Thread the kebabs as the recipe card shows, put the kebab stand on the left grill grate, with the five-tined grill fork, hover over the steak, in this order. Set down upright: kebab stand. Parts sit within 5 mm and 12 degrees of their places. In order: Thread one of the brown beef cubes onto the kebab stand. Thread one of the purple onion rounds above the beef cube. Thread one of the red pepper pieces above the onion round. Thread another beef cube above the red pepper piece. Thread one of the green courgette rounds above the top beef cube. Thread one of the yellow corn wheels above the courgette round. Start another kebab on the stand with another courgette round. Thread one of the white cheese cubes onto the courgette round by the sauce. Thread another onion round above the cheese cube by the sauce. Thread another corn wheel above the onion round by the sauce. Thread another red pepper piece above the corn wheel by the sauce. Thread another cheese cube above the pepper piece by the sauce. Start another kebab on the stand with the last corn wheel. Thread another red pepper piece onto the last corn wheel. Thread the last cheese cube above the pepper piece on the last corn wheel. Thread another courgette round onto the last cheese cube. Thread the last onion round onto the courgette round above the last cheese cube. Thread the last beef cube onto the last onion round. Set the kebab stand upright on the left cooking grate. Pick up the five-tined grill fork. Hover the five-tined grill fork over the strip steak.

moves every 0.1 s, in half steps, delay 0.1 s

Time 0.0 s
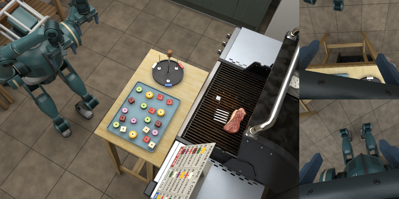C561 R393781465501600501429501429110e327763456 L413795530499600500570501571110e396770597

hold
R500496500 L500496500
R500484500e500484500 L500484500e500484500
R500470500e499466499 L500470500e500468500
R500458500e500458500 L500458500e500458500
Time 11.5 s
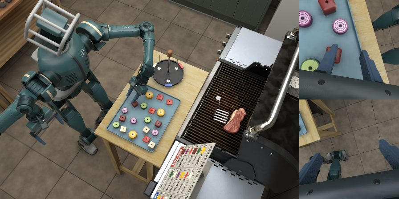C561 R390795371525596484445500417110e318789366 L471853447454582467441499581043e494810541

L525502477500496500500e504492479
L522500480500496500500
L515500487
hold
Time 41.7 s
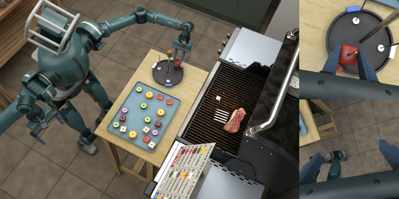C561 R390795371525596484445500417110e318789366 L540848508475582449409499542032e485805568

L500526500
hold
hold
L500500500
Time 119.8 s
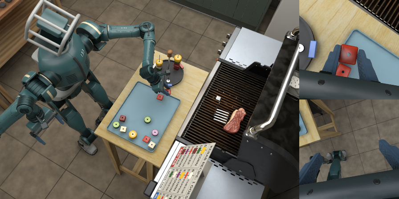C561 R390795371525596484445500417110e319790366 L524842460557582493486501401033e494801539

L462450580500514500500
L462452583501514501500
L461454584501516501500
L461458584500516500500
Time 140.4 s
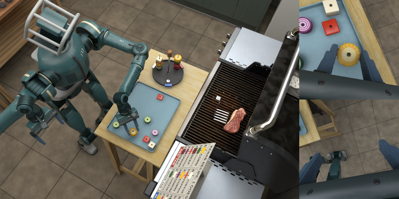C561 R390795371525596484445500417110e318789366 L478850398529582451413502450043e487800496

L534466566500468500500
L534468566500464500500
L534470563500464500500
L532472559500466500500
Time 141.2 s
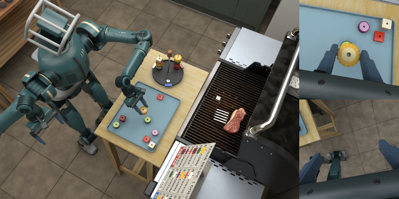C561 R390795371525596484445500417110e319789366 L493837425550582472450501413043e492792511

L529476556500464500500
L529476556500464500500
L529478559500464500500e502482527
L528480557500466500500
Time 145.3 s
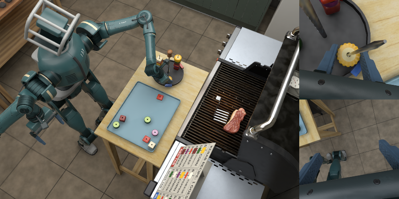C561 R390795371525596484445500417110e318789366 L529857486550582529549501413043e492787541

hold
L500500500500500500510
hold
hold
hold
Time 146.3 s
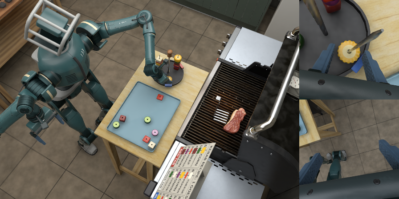C561 R390795371525596484445500417110e318789366 L526854485550582529549501413053e492786540

L465472464500480500500
L471480455500470500500e501486432
L478492454500466500500
L485498458500466500500
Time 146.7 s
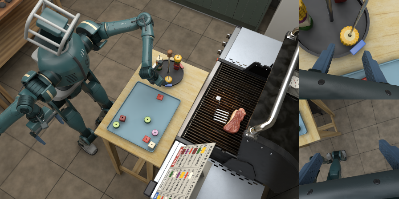C561 R390795371525596484445500417110e318789366 L518849476544581537564501423053e492783527

L489504459500466500500
L492508459500466500500
L492510459500466500500
L495512462500468500500e489510437
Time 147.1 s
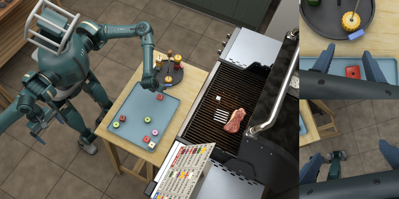C561 R390795371525596484445500417110e318789366 L516850466532581549584500445053e491786512

L496512463500472500500e483500440
L497512469500476500500e485504449
L498510476500482500500
L500508483500488500500
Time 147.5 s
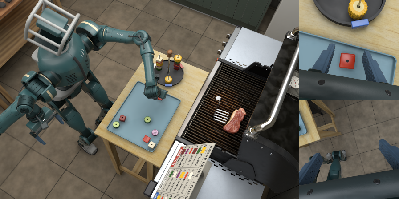C561 R390795371525596484445500417110e318789366 L515852459522581554592500462053e488788501

L501504490
L500500497
hold
hold
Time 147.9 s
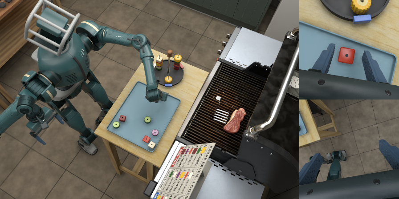C561 R390795371525596484445500417110e318789366 L515853458521581555593500464053e487789499

hold
hold
L500512500500500500493
L500524500
L500532500
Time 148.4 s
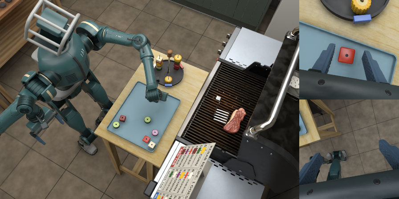C561 R390795371525596484445500417110e318789366 L515855458521581555593500464047e488790499

L500532500
L500526500
L500518500
L500510500
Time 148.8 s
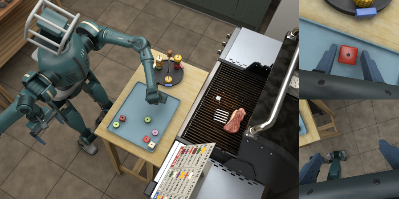C561 R390795371525596484445500417110e318789366 L515861458521581555593500464046e488793498

hold
L500500500
hold
L500500500500500500495
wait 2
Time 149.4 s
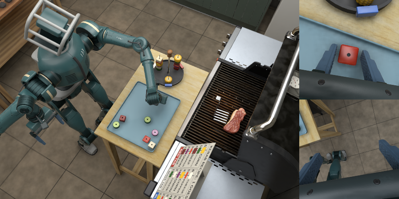C561 R390795371525596484445500417110e318789366 L515861458521581555593500464041e488793498

L500500500500500500495
hold
L500500500500500500495
hold
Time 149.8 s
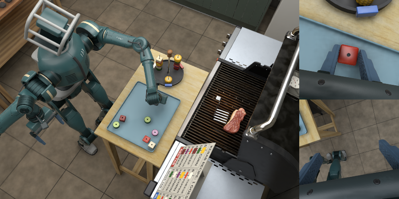C561 R390795371525596484445500417110e318789366 L515861458521581555593500464035e488793498

L500500500500500500495
hold
L500500500500500500495
L500498500500500500504
L500492500
L500482500
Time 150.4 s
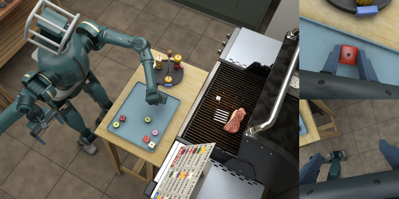C561 R390795371525596484445500417110e318789366 L515860458521581555593500464032e488793498

L500466500
L501450504
L506436514500502500500
L509428525500506500500e499446533
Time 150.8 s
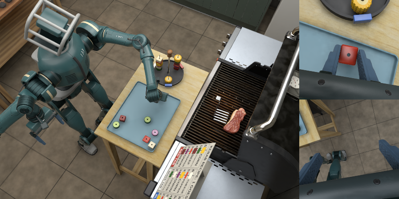C561 R390795371525596484445500417110e318789366 L516848460522581554593500463032e488787501

L515426536500508500500e495436543
L518426545500510500500e497444550
L519428549501512501500
L521430553500512500500
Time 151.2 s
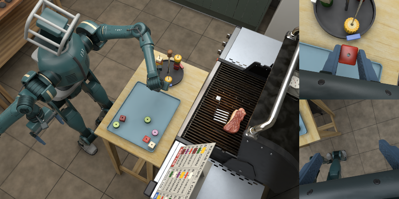C561 R390795371525596484445500417110e318789366 L520832470526581552589500455032e487775512

L518438548500510500500
L515450539501508501500
L510462529501506501500
L506476520501504499500
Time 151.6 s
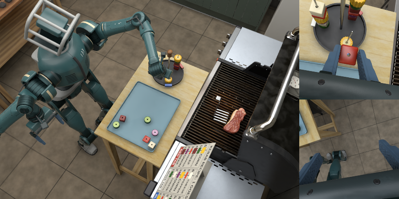C561 R390795371525596484445500417110e318789366 L523823478528581551587501450032e487770522

L504486510
hold
hold
hold
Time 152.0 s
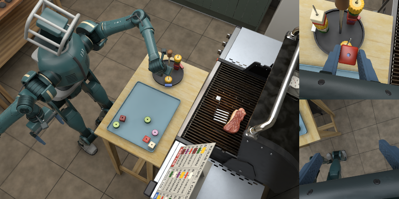C561 R390795371525596484445500417110e318789366 L523821479529581551586500450032e487769523

L509500517
L519500532
L521502536
L518504534
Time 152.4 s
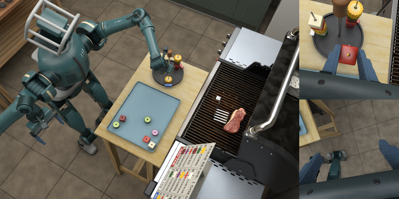C561 R390795371525596484445500417110e318789366 L527821485529581551586501450032e487769528

L512506520
L506512508
L501520504
L501526501
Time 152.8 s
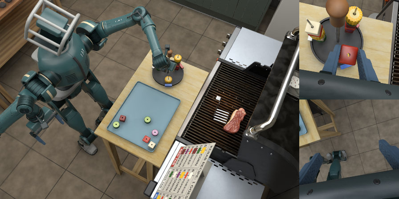C561 R390795371525596484445500417110e318789366 L528825487529581551586500450032e488771530

L500534500
L500542500
L500554500
L499566499
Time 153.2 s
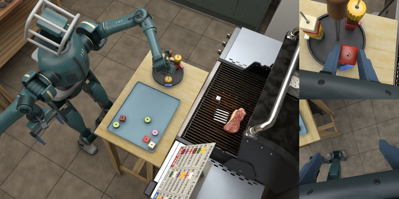C561 R390795371525596484445500417110e318789366 L528835487529581551586501450032e489775530

L499572499e510524493
L500574500e508524491
L500564500
L500550500
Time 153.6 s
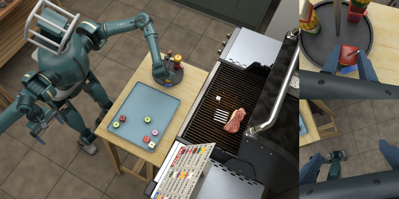C561 R390795371525596484445500417110e318789366 L528850487529581551586501450032e491780528

L500534500
L500522500
hold
L500502500
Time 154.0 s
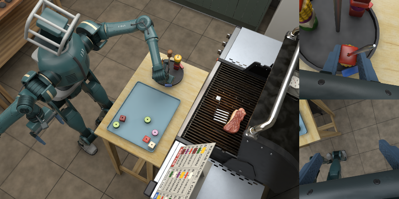C561 R390795371525596484445500417110e318789366 L528854487529581551586500449032e492783527

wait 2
L500502500499500501512
hold
L500500500500500500500
hold
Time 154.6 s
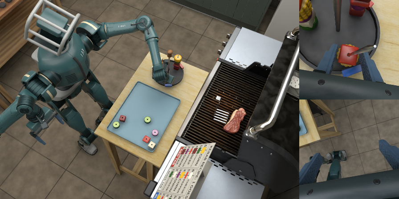C561 R390795371525596484445500417110e318789366 L528854487529581551586501449044e492783528

L497494494
L493484485
L487476471500502500500
L482472455500508500500
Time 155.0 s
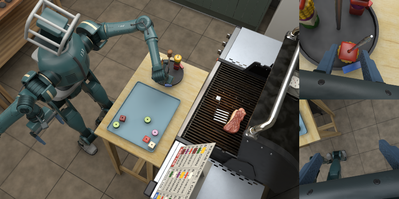C561 R390795371525596484445500417110e318789366 L526850483530581550586501448044e492782525

L482476438500516500500
L483486423500526500500
L484496415500532500500
L487498418500534500500
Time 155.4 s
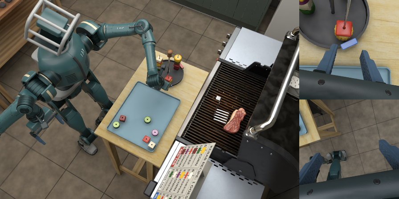C561 R390795371525596484445500417110e318789366 L522848466539581543573501432044e490780515

L487500421500534500500
L487500424500534500500
L489500428499534499500
L489500428499536499500
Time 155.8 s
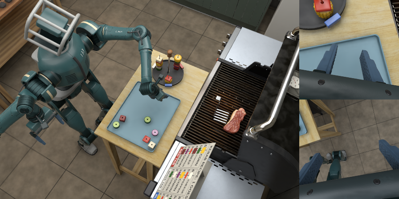C561 R390795371525596484445500417110e318789366 L519848451548581533556501417044e487781505

L490500432500534500500e487498465
L487500432500534500500e485496466
L487500432500536500500
L489500434500534500500
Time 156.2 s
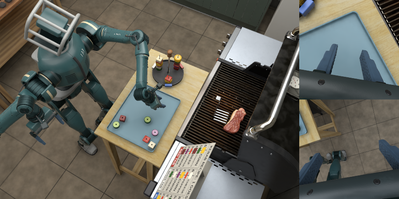C561 R390795371525596484445500417110e318789366 L516848436555581520532502405044e484781497

L489502434499534501500
L489502434497534500500
L487500435499534499500
L484500432500536500500
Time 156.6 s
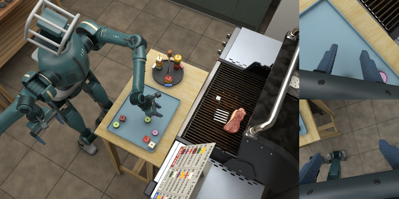C561 R390795371525596484445500417110e318789366 L513848419558581503503502400044e482783491

L486502434500534500500
L486504431500534500500
L484504430499534499500
L482504427499536499500
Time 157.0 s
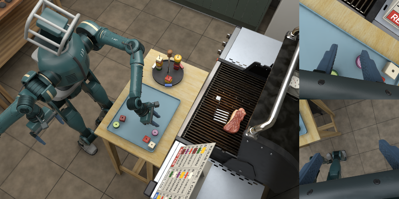C561 R390795371525596484445500417110e318789366 L510849406557581490480502402044e478786485

L482508427500536500500
L482510424500534500500
L480514425499532501500
L483514431497528500500
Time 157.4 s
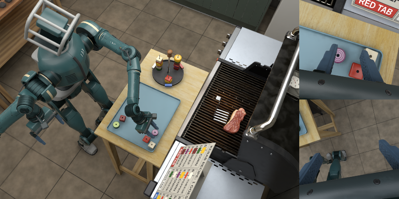C561 R390795371525596484445500417110e318789366 L505851389552582476455502411044e473792477

L488512444499522499500
L491510458500516500500
L494506475500510500500
hold
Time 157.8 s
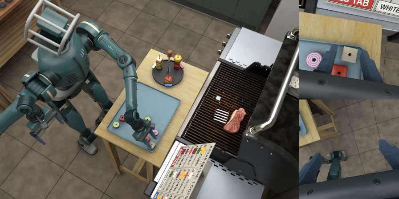C561 R390795371525596484445500417110e318789366 L503853379548582469444502417044e468797471

L501500499
hold
hold
L500508500500500500492
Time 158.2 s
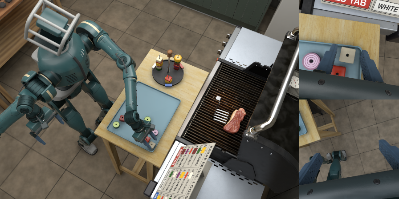C561 R390795371525596484445500417110e318789366 L503853379548582469444502417043e468797471

L501516499
L501522499
L500524500
L500518500
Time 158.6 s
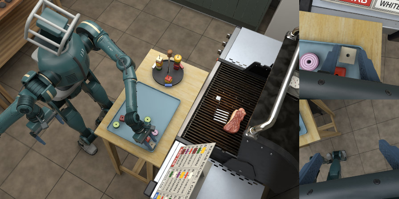C561 R390795371525596484445500417110e318789366 L503858379548582469444502417036e467799470

L500512500
L500506500
hold
hold
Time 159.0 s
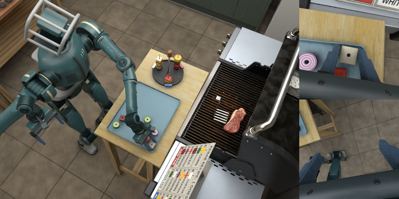C561 R390795371525596484445500417110e318789366 L503859379548582469444502417036e467800470

L500500500500500500495
hold
hold
L500500500500500500495
hold
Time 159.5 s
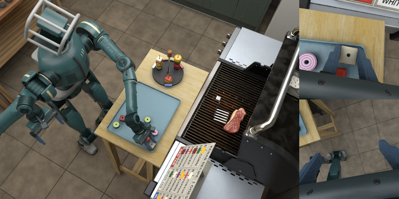C561 R390795371525596484445500417110e318789366 L503859379548582469444502417031e467800470

L500500500500500500495
L500496500
L500486500500500500504
L500472506500498500500
L502456513500494500500
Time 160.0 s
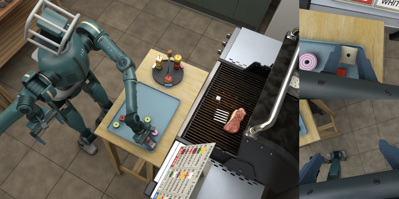C561 R390795371525596484445500417110e318789366 L503857379548582469444502417031e468798471

L506452534500486500500
L513458562500476500500
L516464579500468500500e532446550
L517466586500464500500
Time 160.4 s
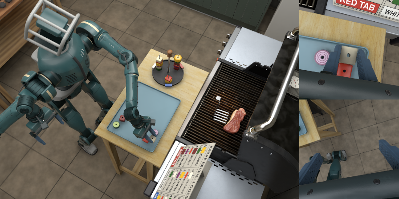C561 R390795371525596484445500417110e318789366 L506847392554581477459501409031e474788479

L516468585501462501500
L516470582501462501500
L517472577501462501500
L516474576501462501500
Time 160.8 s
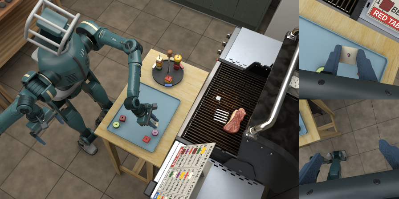C561 R390795371525596484445500417110e318789366 L510840409558581493486501401031e479780488

L514476575500462500500
L516476573500462500500
L516476573501462501500
L516476570501464501500
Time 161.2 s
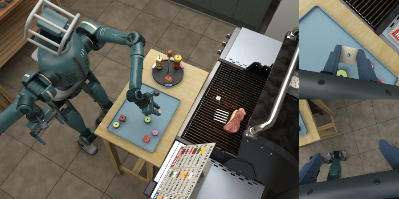C561 R390795371525596484445500417110e318789366 L513835424558581507511501401031e481776495

L516476573500462500500
L516476570501462499500
L516476573503462500500
L517478575501462501500
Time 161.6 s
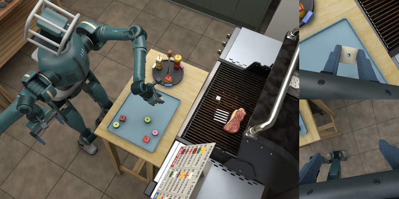C561 R390795371525596484445500417110e318789366 L517829442553581525542501409031e483772502

L517478577500462500500e505482538
L517478577500464500500
L516478579500464500500
L514478586500462500500
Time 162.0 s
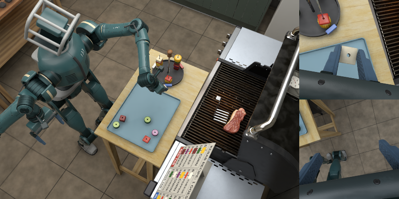C561 R390795371525596484445500417110e318789366 L521824457545581537563500422031e485769512

L510478585500466500500
L507480579501470501500
L506484564501476501500
L502488547501484501500
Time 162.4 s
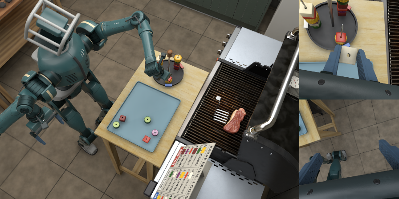C561 R390795371525596484445500417110e318789366 L523820475534581547580500440031e486768523

L501492528500492500500
L500496511500496500500
hold
hold
